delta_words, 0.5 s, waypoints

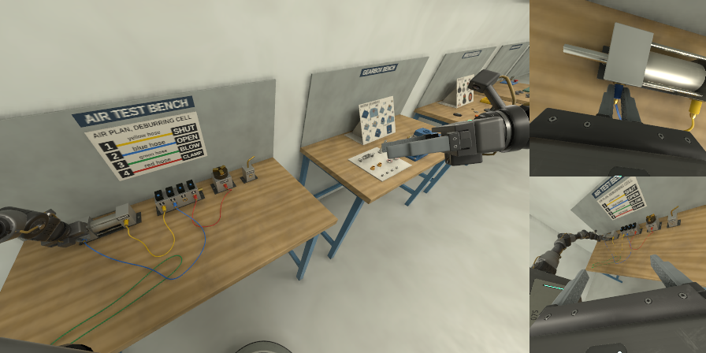R 246 189 296, -85 43 30, 49 41 77, 110. L -756 682 390, -20 91 35, 87 0 50, 13. Base. Camera 736, 0 66 75, 100 0 0

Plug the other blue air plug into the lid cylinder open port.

R left 2 down 1 away 3 tipaway 0 L away 1 tipaway 1 tipleft 1 close 13 B500500500
